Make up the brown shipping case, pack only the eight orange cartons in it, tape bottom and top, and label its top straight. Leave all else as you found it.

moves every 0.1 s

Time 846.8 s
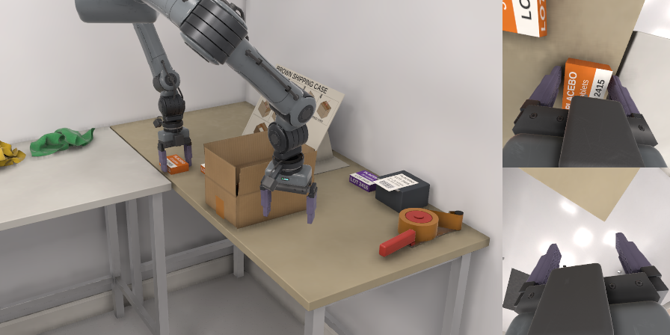C524 R520696608504599513595500469094e482576556 L433747787505599492415500447080e401608806

hold
hold
L500500500500500500497
hold
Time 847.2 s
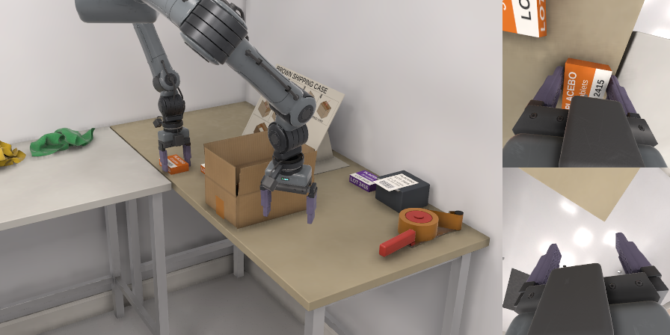C524 R520696608504599513595500469094e482576556 L433747787505599492415500447073e401608806

L500500500500500500497
hold
L501500500500500500497
hold
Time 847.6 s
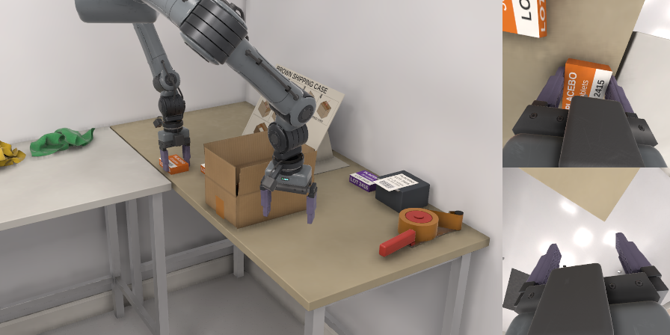C524 R520696608504599513595500469094e482576556 L433747787505599492415500447067e401608806

L500500501500500500497
hold
hold
L500496500
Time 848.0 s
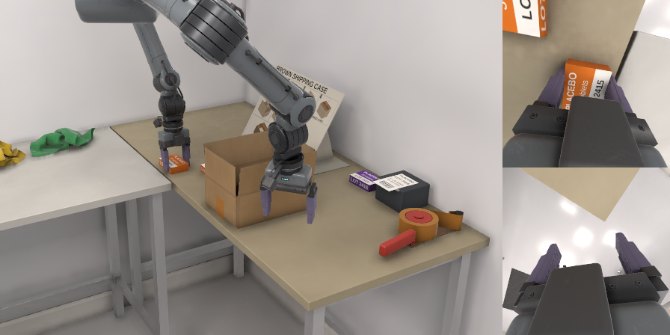C524 R520696608504599513595500469094e482576556 L433746787505599491415500447065e401608806

L500476500500500500497
L501457499500500500496
L507452493500501499508
L514456484501503497500
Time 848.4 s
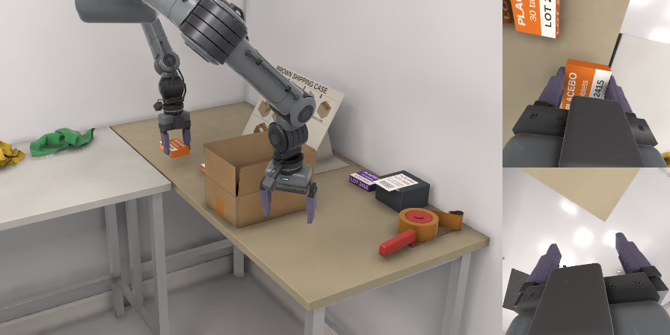C524 R520696608504599513595500469094e482576556 L435729785506599492415501448064e401595815

L521462475502504496500
L526466470502504495500
L529468467502505494500
L530469466502505494500
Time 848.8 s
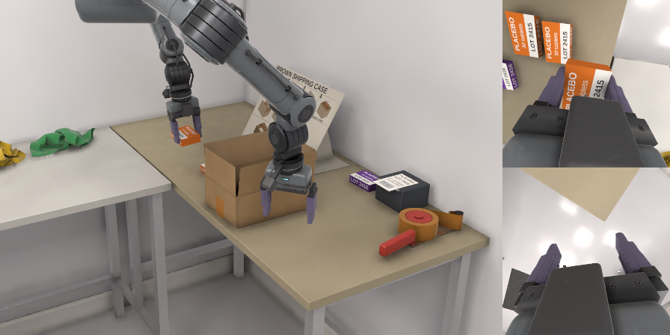C524 R520696608504599513595500469094e482576556 L446714772514599495412510454065e404588819

L530470465502505495500
L530470466502505495500
L530470466503505494500
L530471466503505494500
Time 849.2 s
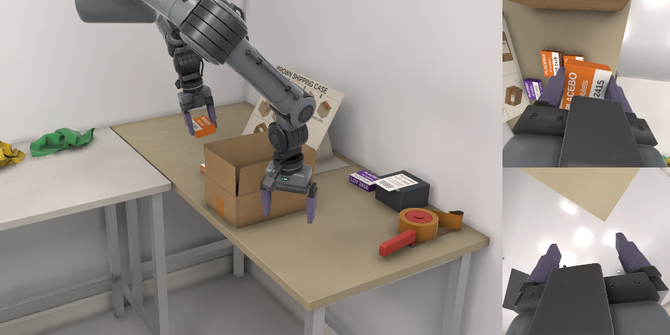C524 R520696608504599513595500469094e482576556 L460700757522598498410519462065e404592817

L530475464502504495500
L532481463501503496500
L534489461500502498500
L534496459
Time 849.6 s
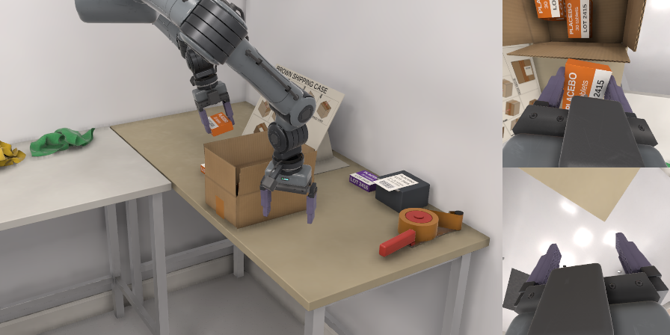C524 R520696608504599513595500469094e482576556 L475693740526596498409524466065e405607808

L534499458
L534500458
L535500459
L535500459
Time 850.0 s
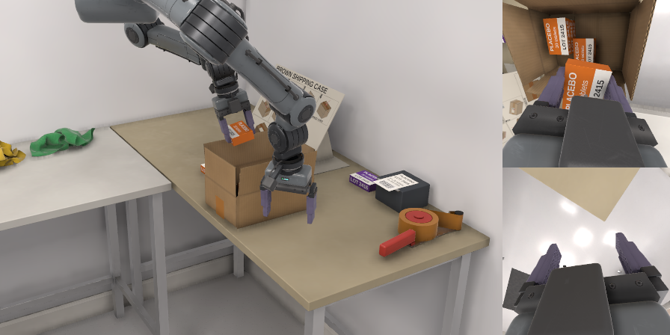C524 R520696608504599513595500469094e482576556 L491693722526597498409524466065e412628787

L534500459
L531500462
L519499476
L506499493
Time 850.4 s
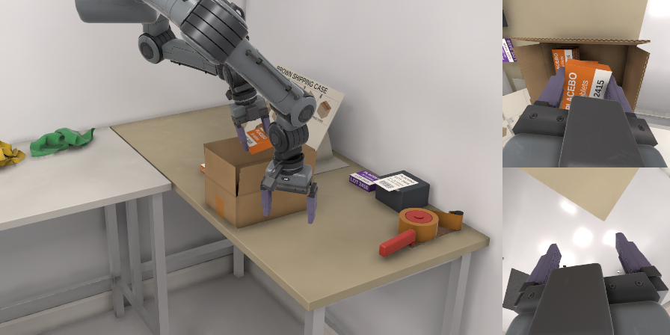C524 R520695608504599513595500469094e482576556 L502693708526597498409524466065e424637772

hold
hold
L499521500498495505500
L497542500496491510500
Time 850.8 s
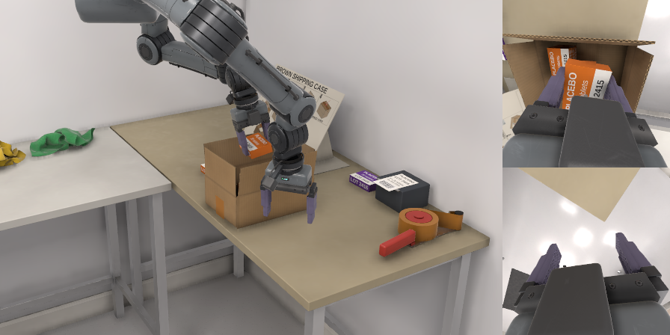C524 R520696608504599513595500469094e482576556 L501699709521598497410518461065e424637770

L496549498495490511500
L496547499495490511500
L494543498496492509500
L490539494497495506500
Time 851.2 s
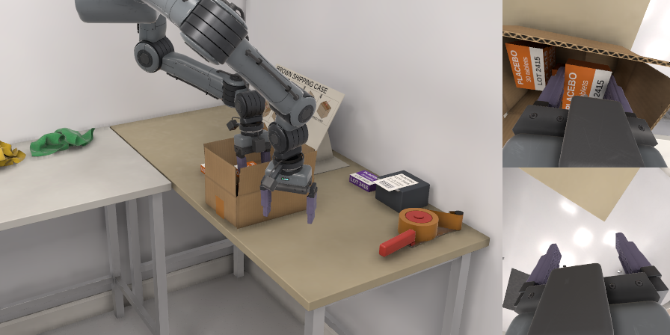C524 R520695608504599513595500469094e482576556 L499720707506599492414501448065e424640759

L486536492
L486535492500499500500
L490540496
L497542498
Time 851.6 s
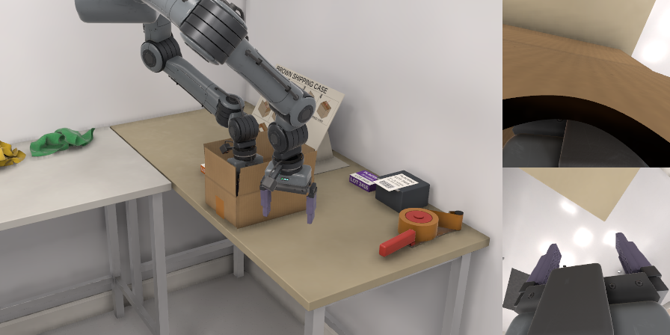C524 R520696608504599513595500469094e482576556 L494735705505600492415500447065e428640759

L500531499
L500518500500500500510
L500509501500500500509
hold
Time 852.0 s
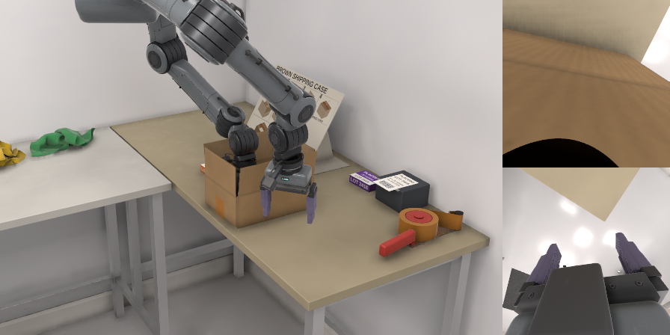C524 R520696608504599513595500469094e482576556 L494745705506599491415500447069e433640756

hold
L499496500
L500479500
L503462502
